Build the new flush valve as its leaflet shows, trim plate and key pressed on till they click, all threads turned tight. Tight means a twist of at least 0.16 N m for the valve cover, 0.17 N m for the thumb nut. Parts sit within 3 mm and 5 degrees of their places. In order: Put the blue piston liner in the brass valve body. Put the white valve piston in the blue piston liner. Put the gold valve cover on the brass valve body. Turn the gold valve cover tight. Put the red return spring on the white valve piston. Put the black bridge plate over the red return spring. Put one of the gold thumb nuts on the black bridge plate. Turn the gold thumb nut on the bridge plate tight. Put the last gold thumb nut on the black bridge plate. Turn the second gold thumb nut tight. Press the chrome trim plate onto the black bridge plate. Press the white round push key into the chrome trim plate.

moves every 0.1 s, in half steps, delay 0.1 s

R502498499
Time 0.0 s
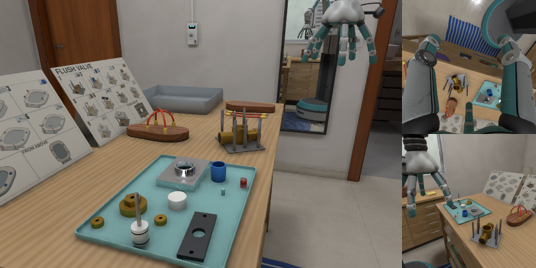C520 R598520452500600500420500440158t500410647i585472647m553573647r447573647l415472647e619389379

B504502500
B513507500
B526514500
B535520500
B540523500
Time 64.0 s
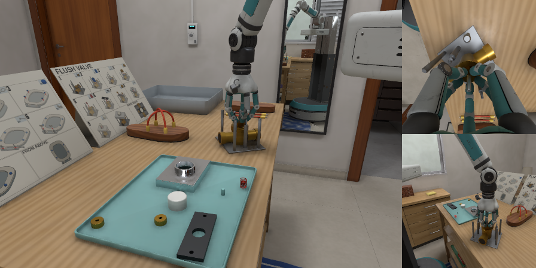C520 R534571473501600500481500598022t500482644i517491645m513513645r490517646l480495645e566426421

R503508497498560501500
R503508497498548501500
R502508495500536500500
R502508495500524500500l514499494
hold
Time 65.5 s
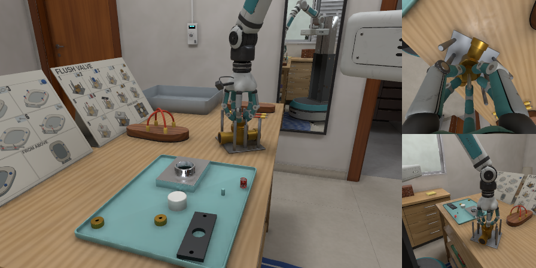C520 R534569472500600500526500597035t500475646i524492647m516520647r485521646l476493647e566425420

hold
hold
R502484499
R501468497
R500448487
R500440467t500498500i501500500m501501500r499501500l498499500
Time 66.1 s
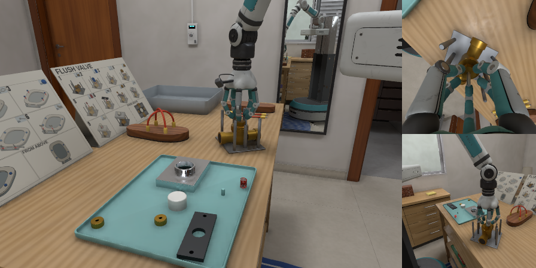C520 R534566473500600500526500596036t500474647i525492647m515521647r485521647l476492647e567423419

R496454434i502500500m501502500
R492480400r499501500
R489504380m501501500
R489518375
R490524373
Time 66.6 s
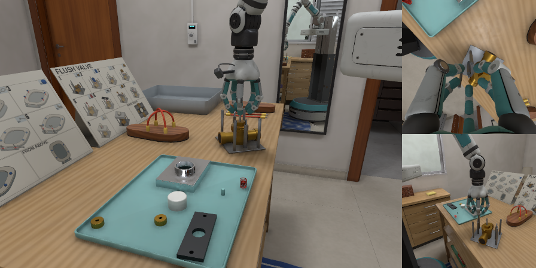C520 R532558453500600500526499596039t500472647i526492647m516523647r484522647l474491647e566411407

R490524373
R492524372
R491524374
R492530381
R493538393
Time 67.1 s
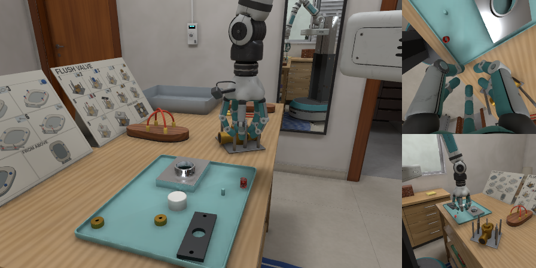C520 R529565419501600501526499596039t500472647i527492647m516523647r484522647l474491647e558407395

R496548418
R498554444
R500548471
R501536488
R503518497
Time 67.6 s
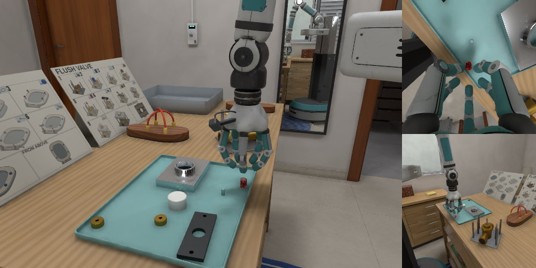C520 R527577400501600500526500596040t500472647i527492647m516523647r484522647l474491647e546415389

hold
hold
hold
hold
R503504501t500503500i496501500m498497500r502497500l503501500
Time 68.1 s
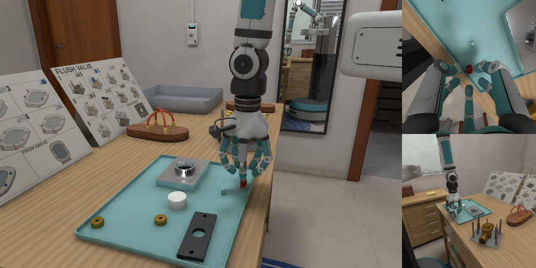C520 R527580399501600500526500596040t500472647i527492647m516523647r484522647l474491647e544417390

R502512499t500505500i495501500m497496500r503496500l505502500
R502524499t500505500i495501500m497496500r503496500
R500530500t500502499i496501498m498497498r502497498l504501498
R503526501501500502500t500506497i492503496m495493496r505493496l508503496
R503516501t500503500i497501500m498498500r501498500l503501500
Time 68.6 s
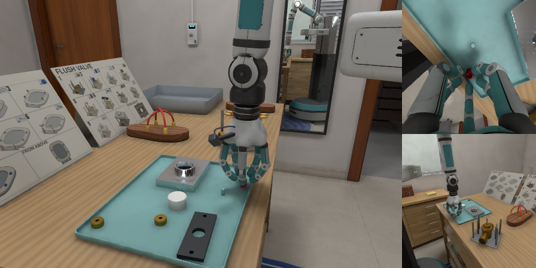C520 R527586399501600500526500596029t500477646i521493646m513518646r487518646l479493646e542422391

R504508498i498501501m499499501r501498501
R502502499t500501502i499500502m500500502l500500502
Rt500503501i497501501m498497501r502498501l503501501
Rt500505500i496501500r502497500l504501500
Rt500505500i495502500m497496500r503497500l505502500
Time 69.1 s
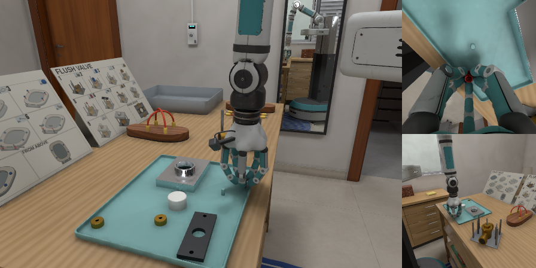C520 R527587399500600500526500596021t500482647i517494647m511515647r489515646l483494647e540424392

Rt500505500i495502500m497496500r503496500l505502500
Rt500505500i495502500m497496500r503496500l505502500
Rt500502499i498500499m499498499r501499499l502501499
Rt500504497i494502496m496494496r504495496l506502496
Rt500508495i489503493m493490493r506491493l511503493
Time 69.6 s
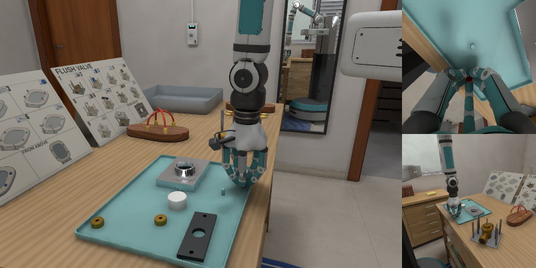C520 R527587399500600500526500596014t500486647i513496647m509513647r491513647l486496647e540424392

Rt500509495i488504492m492489492r507489493l512504492
hold
R502496499r507491494
R502486499i489503494
R503472503
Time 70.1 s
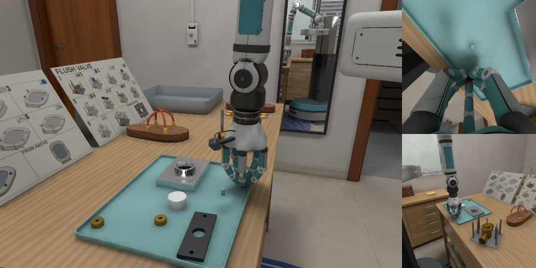C520 R527587399500600500526500596012t500487647i512496646m508512646r491512646l487495646e540424392

R505452520
R507438541
R510436570
R513440595
R512446609
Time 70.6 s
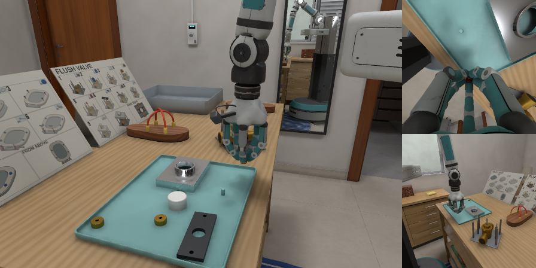C520 R528573410500600500526500596012t500486647i513496646m509512646r492512646l487495646e550414393

R514452612
R514454612
R514452612
R514452612l510505494
R514454612
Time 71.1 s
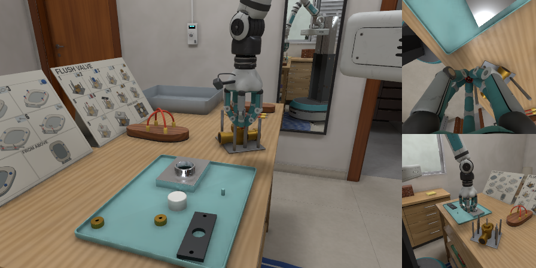C520 R531561441500600500526500596012t500487647i513496646m509512646r492512646l487495646e563409403

R513456611
R512462609
R511476596
R510492575
R507510545
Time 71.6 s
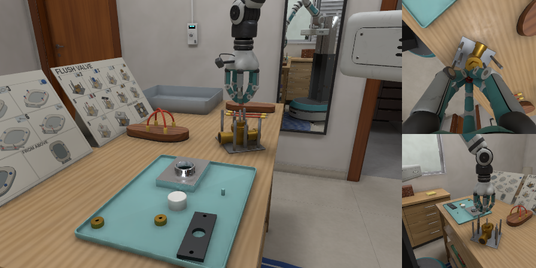C520 R534552468500600500526500596012t500487647i512496646m509512646r492512646l487496646e570412411

R505518520
R502514504
Rr506490494
hold
hold
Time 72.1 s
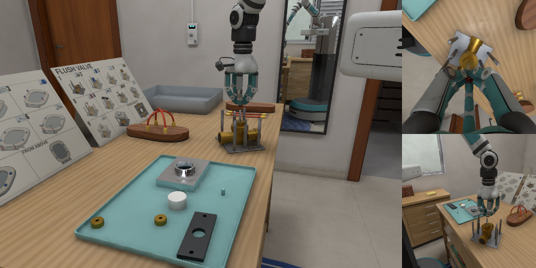C520 R534555473500600500526500596012t500487647i512496646m509512646r492512646l487496646e570416415

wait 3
R503504497
R502510495
R503518497
R502524499
R502534499
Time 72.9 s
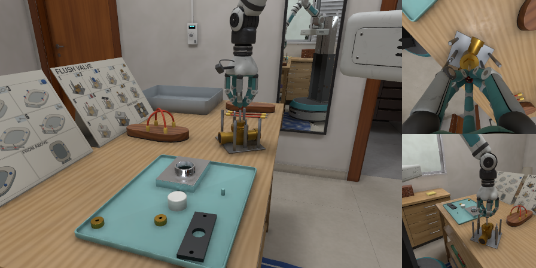C520 R534557472500600500526500596012t500487647i512496646m509512646r491512646l487496646e569417415

R504540498
R504536498
R502526499
R502514499
hold
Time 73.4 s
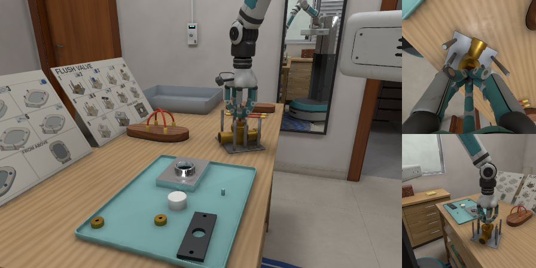C520 R534566472500600500526500596012t500487647i512496646m509512646r491512646l487496646e567423419

hold
hold
Rt500507496i492502495m494493495r505493495l508504496
Rt500502499i497501499m498497499r502497499l503501499
Rt500499500i501500500m501500500r500501500l499500500
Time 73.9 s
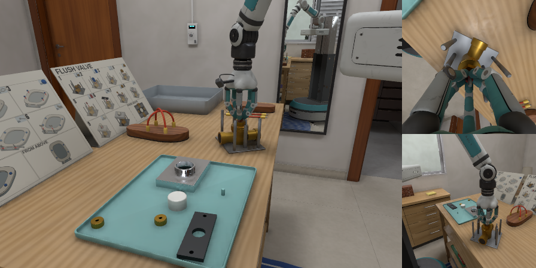C520 R534567472500600500526500596013t500487646i512496646m509512647r491512646l486496646e567423419

Rm501500500
Rm500501499r500501499l499500499
Rt500499499i501500499m500501499r499501499
Rt500497500i503499500m501502500r498502500l497499500
Rt500493500i506498500m503504500r496505500l495498500
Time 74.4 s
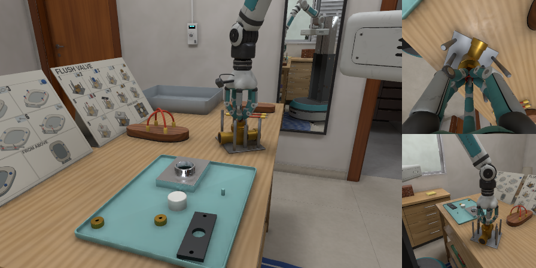C520 R534567472500600500526500596017t500485646i514496646m510514646r490514646l485495646e567423419

Rt500495500r497504500
Rm502502500r498502500l497499500
R502496499
R502488499
R502476499
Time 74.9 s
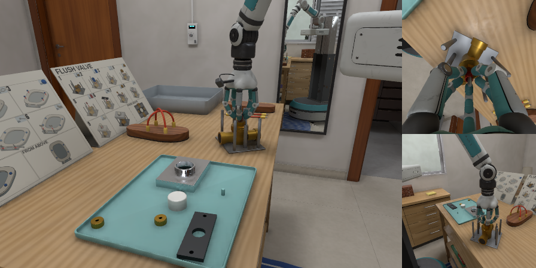C520 R534567472500600500526500596026t500479646i520494646m512517647r487518646l480493646e567423419

R502460499
R504450498
R502454499
R502470499
R502484499
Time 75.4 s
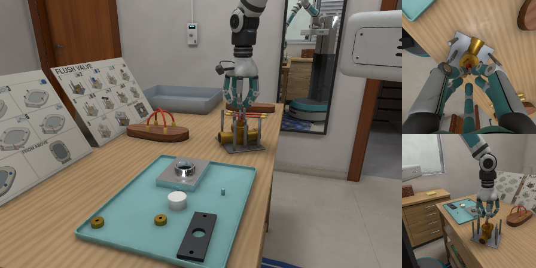C520 R534557472500600500526500596026t500479646i520494646m512517647r487518646l480493646e569417415

hold
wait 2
Rt500496502i505498502m502503502r498502502l495499502
Rt500480506i526491507m512516506r489516506l473491507
Rt500455506i560480502m526536506r474535506l437480502
Rt500446501i576475488m535548500r466548500l421474487
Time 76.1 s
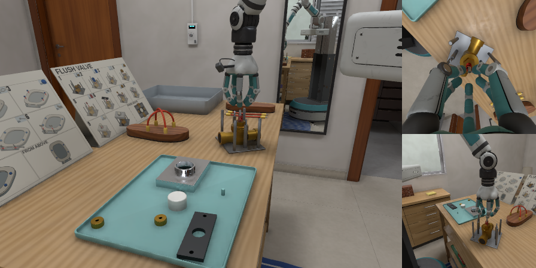C520 R534556472500600500526500596036t500474649i526492649m515521649r485521648l474491649e569416415

Rt500451495i569478477m530542495r470542495
Rt500470493m519526493l466489483
Rl486496490
Rl491497493
Ri503499497l493498493
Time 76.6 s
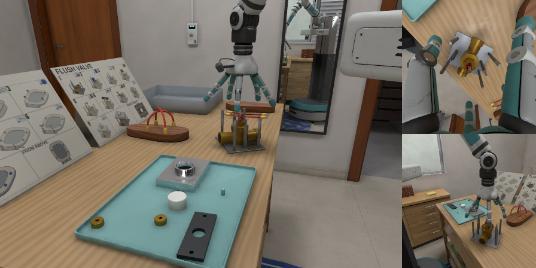C520 R534556472500600500526500596158t500411647i610465632m552571648r448572647l395466636e569416415

Rt500503500m500500499r500500499l494498495
R500500491500496500500t500510501m497497500r502497500
R496502477500492500500t500513500m495494500r504494500
R488504455500482500500t500511500m494492500r506492500
R482506431500474500500t500507500m494491500r506491500
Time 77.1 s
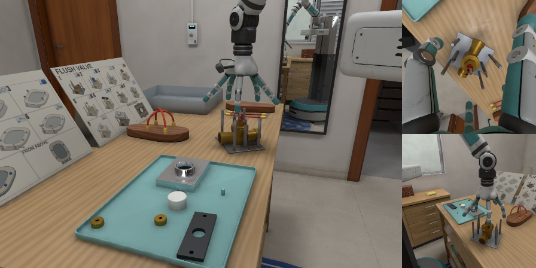C520 R533556470500600500523500597152t500419647i611464631m550569647r450570647l387463629e569415414

R473508407500464500500t500505500m494491500r506491500
R467510390500456500500t500504500m494491500r506491500
R466512382498454501500t500504500m494491500r506491500
R465512380498454501500t500505500m494491500r506491500
R466512382500452500500t500507500m494491500r507491500
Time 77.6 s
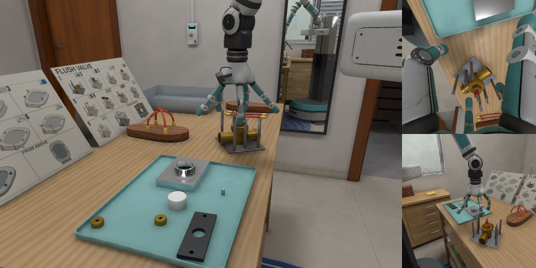C520 R525559442500600500486500599122t500429647i611464631m540555647r460555647l388464630e561410401

R466512382500452500500t500508500m493491500r507491500
R467512379498454501500t500508500m493491500r507491500
R467512379498454501500t500508500m493491500r507491500
R466512382498452501500t500508500m493491500r507491500
R466512382498452501500t500508500m493491500r507490500
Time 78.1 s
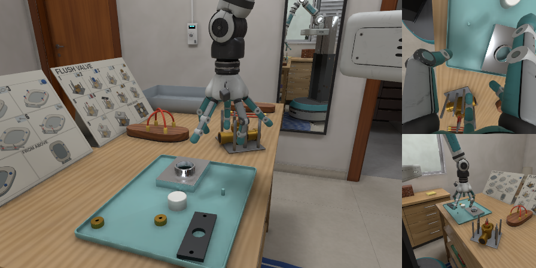C520 R516563413500600501449500586095t500439647i611464631m531543647r469543647l388464630e553408389

R466512382498452501500t500508500m497495500r503495500
R466512382498454501500t500509500m497495500r503495500
R468512381498454501500t500510500m498497500r502497500
R468514381498454501500
R468518387498456501500t500509498i501499499m494492498r506492498l501500500
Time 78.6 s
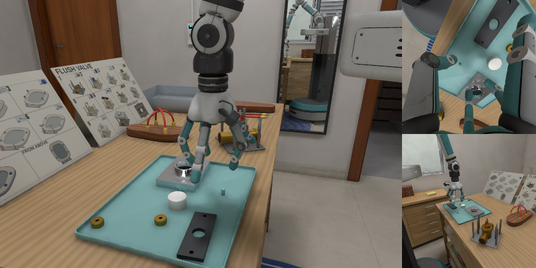C520 R506566382500600500417500556072t500452647i611464631m525534647r475534647l388464630e544409372

R471526397498460501500t500502500i502499498m499499500r501499500l499500499
R477538420498468501500t500503500
R486548445498478501500l496499496
R493546470498488501500m501502500r499502500l497499497
R497536488499494503500l497499497
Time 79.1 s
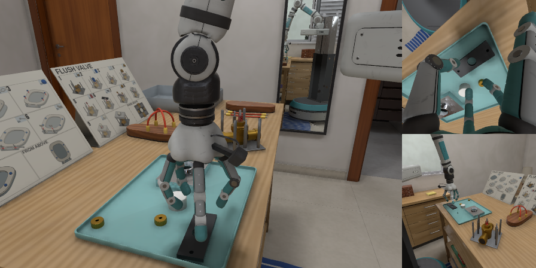C520 R499575357501600500403501526063t500459647i612463630m523531647r477531647l389464631e535417357

R501520497
R502506499500500500500
hold
R503498501
hold
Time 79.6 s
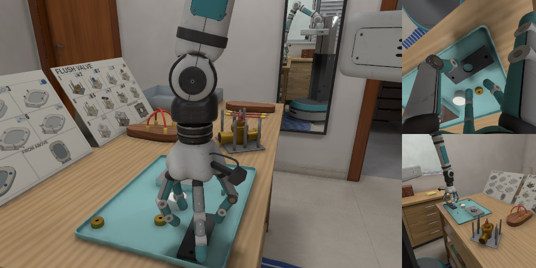C520 R498581356500600500403500523064t500460647i612463630m524532647r477532647l388464630e532422356

hold
hold
R502508499t500501500m500499500r500499500
R502518499
R504532500
R503542501
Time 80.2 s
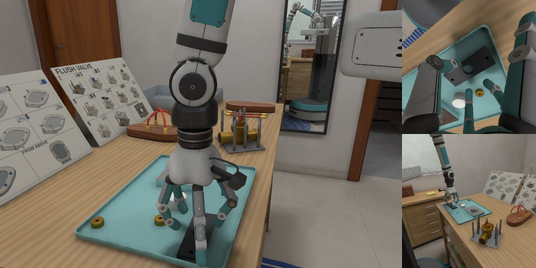C520 R499585356500600500403500523063t500461647i612463630m524532647r477532647l388464630e530425356

R503538501
R502524499
R502510499
Rt500502500m499500500r501500500l499499499
Rt500505500m497497500r503497500
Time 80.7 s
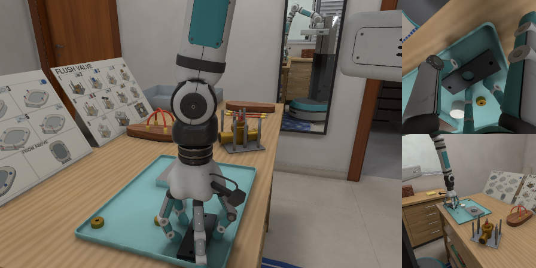C520 R498590356500600500403500523062t500461647i612463630m523531646r476531646l388464630e527429356

hold
Rt500505500l499500499
Rt500505500m497497500r503497500
Rt500505500m498497500
Rt500505500m498497501r503497501
Rt500501499m501500500r500501500
Rt500516493i499500501m492489495r508489495l500500499
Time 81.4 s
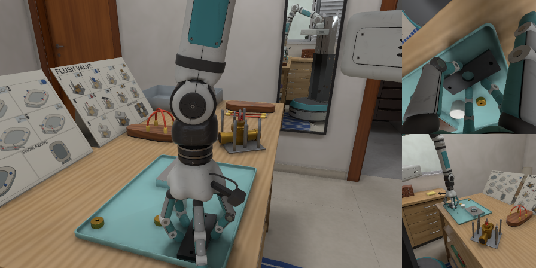C520 R498590356500600500403501523052t500466647i612463630m520527647r480527647l389464631e527429356

Rt500531483i497501503m484478487r516478487l503501502
Rt500540473i493502506m478471479r521471479l505502504
Ri492503506m481471480r519471480l505502504
Ri493503506m485472482r516471482l504501503
Rt500532478i494502505m488473483r513473483
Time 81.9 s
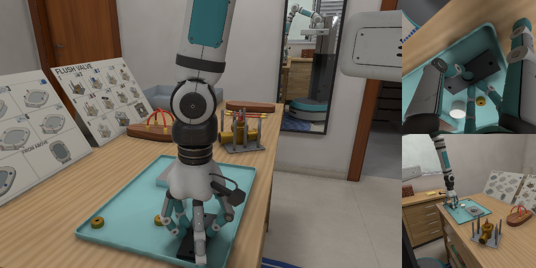C520 R498590356500600500403500523038t500474643i605466636m511525643r489525643l398467639e527429356

Ri494502504l501500500
hold
hold
Ri496501502l497499498
Ri495502503
hold
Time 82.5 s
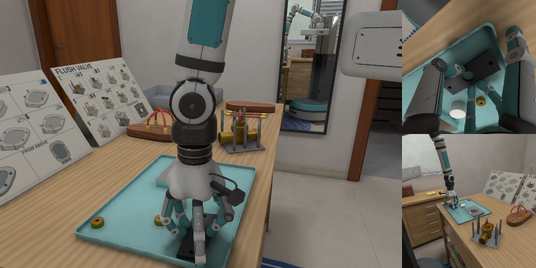C520 R498590356501600500403501524038t500474643i598468641m511525644r489525643l404469643e527429356

Ri495501502
hold
Ri497501501
Ri498501501
hold
R504504500
R504490500
R504472505
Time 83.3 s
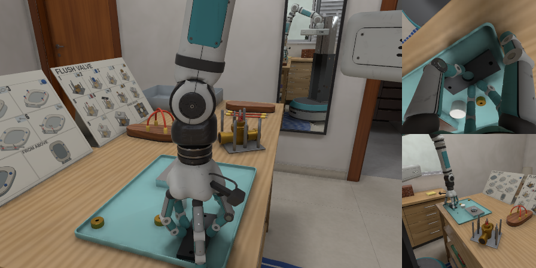C520 R498590356501600500403501523038t500474643i590471645m511525644r489525644l402468641e527429356

R509448524501498502500
R518436549501494502500
R528442580500490500500
R534454603500488500500
R535464616500486500500
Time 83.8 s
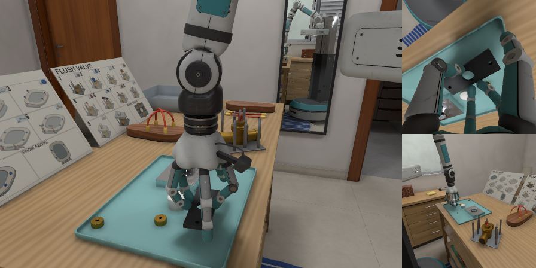C520 R502578366500600500402500519037t500473643i589471645m511524644r489524644l402468641e534419363

R536468618500486500500
R537468619500486500500
R539468619502486499500
R539470619502486499500
R536468618502486499500
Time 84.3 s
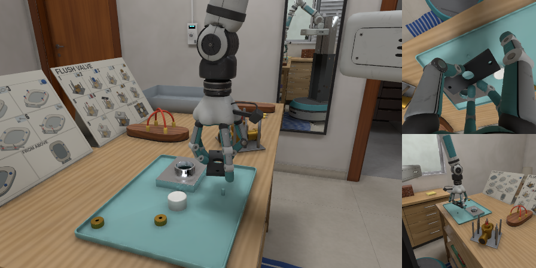C520 R511570397500600499400500507037t500473643i589471645m511524644r489524644l402468641e545412382

R537468619502486499500
R537468619502486499500
R537468619502486499500
R536468618502486499500
R538468617502484499500
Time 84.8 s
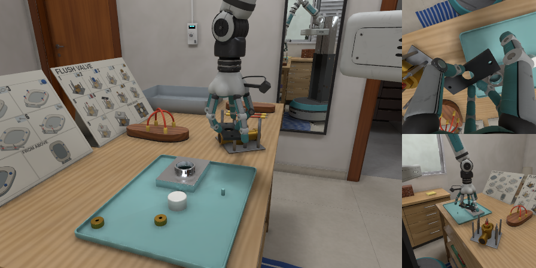C520 R520562429500600499400500494037t500473643i589471645m511524644r489524644l402468641e557409397

R538470617502484499500
R538470617500486500500
R537474615500488500500
R533486601503488501500
R526502581503490501500
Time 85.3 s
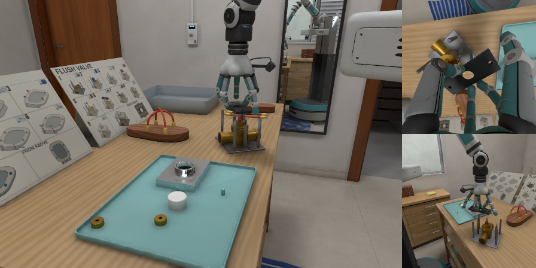C520 R529554460500600499402500480037t500473643i589471645m511524644r489524644l402468641e567412409

R515516548502494499500
R507522521
R504516505
hold
hold
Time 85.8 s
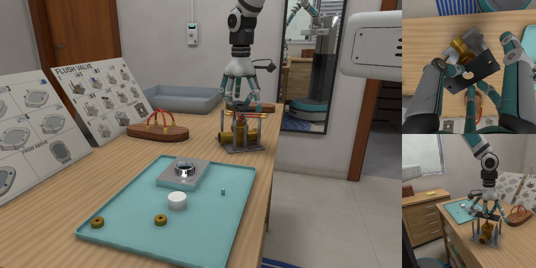C520 R533557472500600500403500475037t500473643i589471645m511524644r489524644l402468641e568418416

hold
hold
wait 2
R504506498
R504516498
R503522501
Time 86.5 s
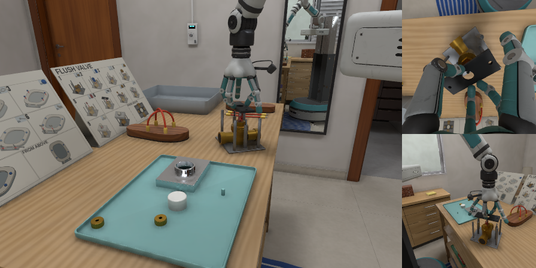C520 R533559472500600500403500475037t500473643i589471645m511524644r489524644l402468641e568418416

R503522501
R502522499
R504522498
R502514499
hold
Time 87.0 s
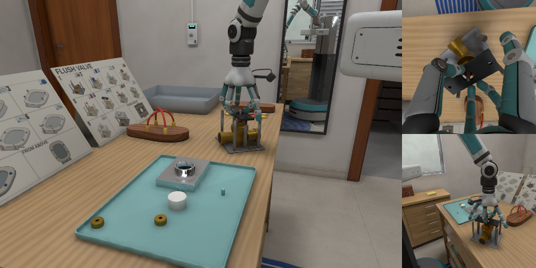C520 R533565472500600500403500475037t500473643i589471645m511524644r489524644l402468641e567422418

hold
hold
R504504498
R502512499
R502516499
R502514499
